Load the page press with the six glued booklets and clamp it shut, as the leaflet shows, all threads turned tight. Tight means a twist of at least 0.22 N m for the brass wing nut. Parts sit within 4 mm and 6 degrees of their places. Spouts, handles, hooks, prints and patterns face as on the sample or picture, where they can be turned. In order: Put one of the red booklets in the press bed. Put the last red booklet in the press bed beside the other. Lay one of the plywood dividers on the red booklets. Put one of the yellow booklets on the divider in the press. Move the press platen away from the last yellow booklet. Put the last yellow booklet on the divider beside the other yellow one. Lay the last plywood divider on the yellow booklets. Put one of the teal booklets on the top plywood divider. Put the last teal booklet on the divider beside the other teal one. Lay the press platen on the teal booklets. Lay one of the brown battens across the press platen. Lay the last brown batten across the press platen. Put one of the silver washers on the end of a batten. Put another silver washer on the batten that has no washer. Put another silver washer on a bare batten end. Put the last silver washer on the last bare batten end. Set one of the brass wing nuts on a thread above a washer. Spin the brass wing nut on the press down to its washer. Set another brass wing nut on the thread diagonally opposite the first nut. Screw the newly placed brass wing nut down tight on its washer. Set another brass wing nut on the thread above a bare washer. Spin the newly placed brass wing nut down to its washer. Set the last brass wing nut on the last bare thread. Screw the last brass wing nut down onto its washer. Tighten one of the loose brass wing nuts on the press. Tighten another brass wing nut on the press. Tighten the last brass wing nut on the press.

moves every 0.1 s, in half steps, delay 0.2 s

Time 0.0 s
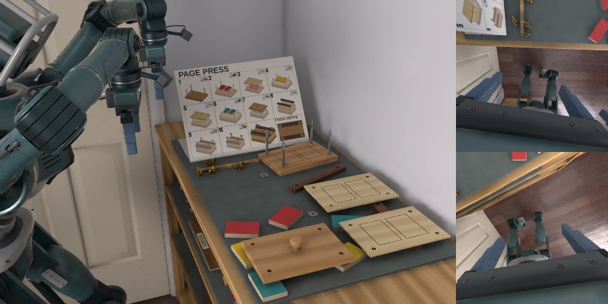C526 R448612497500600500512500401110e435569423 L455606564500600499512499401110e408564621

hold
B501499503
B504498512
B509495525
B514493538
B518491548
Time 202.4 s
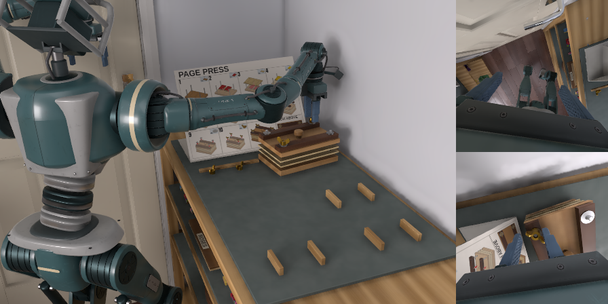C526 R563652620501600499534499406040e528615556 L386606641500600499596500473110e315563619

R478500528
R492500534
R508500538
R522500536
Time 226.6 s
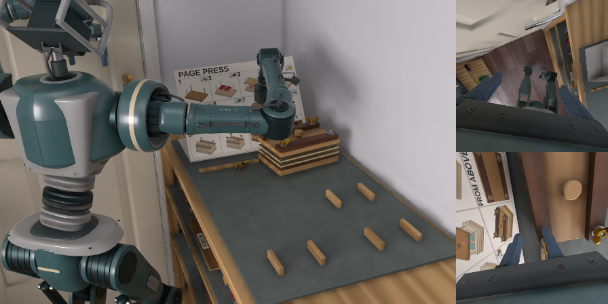C526 R531651607500600499545499411040e531617535 L386606641500600499596499473110e315563619

R498474500
R500484502
hold
R500500500
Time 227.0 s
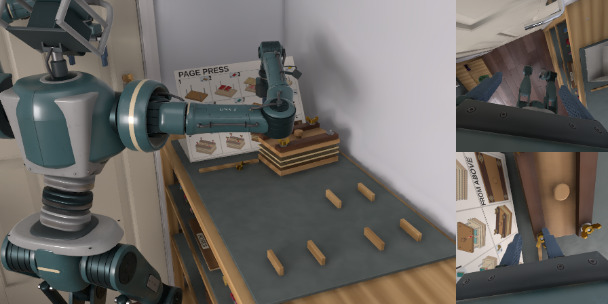C526 R531646607500600499545499411040e531616537 L386606641500600499596499473110e315563619

hold
R498502498500498500485
R488506490500488500500
R476510480500472500500
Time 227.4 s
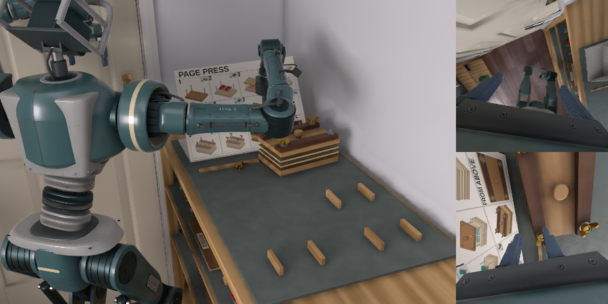C526 R531646607500600499545499411035e531616536 L386606641500600499596499473110e315563619

R460514468500456500500
R448518460500444500500
R444520456500438500500
R444522454500436500500
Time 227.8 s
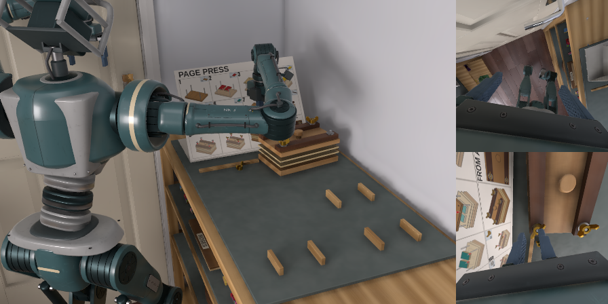C526 R521649599501600499574499433025e531614529 L386606641500600499596499473110e315563619

R444524454500438500500
R446526456498440502500
R454540462498448502500
R466554472500460500500
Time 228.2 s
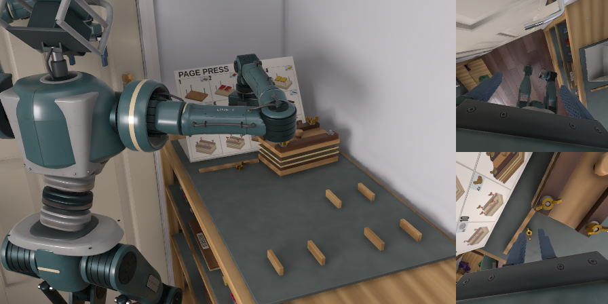C526 R510655589500600499596499473025e530611519 L386606641500600499596499473110e315563619

R480550484500478500500
R492538494
R500522500500498500500
R500508500
